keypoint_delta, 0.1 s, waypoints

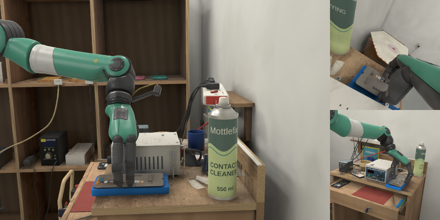R -96 297 804, 0 100 2, 2 2 -100, 54, tips 22 20 153, 30 93 154, 6 96 155. Camera 340, 0 18 98, 100 2 0

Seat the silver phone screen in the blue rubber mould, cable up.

R500499502499500485500499515t500510499i500493499m500496500
